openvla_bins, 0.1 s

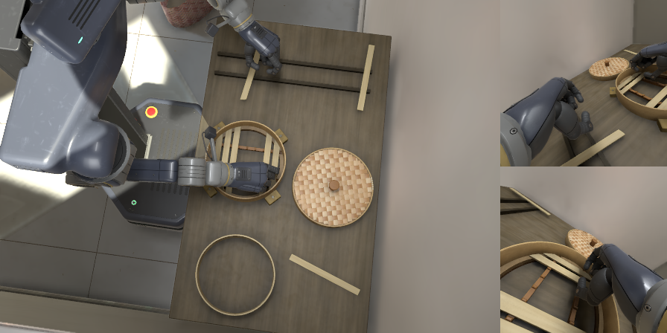R 37 17 1452, 34 9 94, 94 0 -34, 9, tips 17 30 106, 18 64 108, 6 44 74, -10 40 66, -21 39 59. L 37 -254 1441, 8 64 77, -87 -34 37, 11, tips 18 -28 106, 17 -66 108, 6 -43 74, -10 -40 66, -21 -39 60. Base. Camera 1463, -1 -22 -98

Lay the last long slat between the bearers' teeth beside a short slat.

124 140 116 133 128 121 24 128 128 128 128 128 128 128 128 128 128 128 128 128 128 128 124 123 140 132 117 125 29 128 128 128 128 128 128 128 128 128 128 128 128 128 128 128 128 128 128
